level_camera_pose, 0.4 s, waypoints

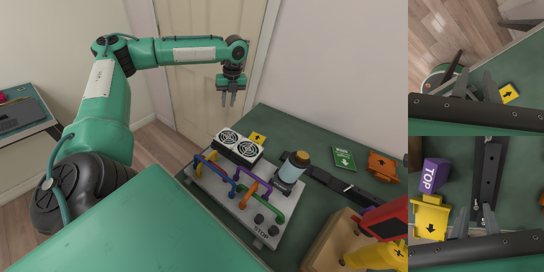R 521 413 134, 0 100 0, 45 0 89, 24. L 100 360 544, 0 100 0, 100 0 6, 25. Base. Camera 473, 0 71 70, 100 0 0
R630603284500600500545500589024 L525590386500600500600500506025 B500500500

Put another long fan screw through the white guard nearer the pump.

R630606284
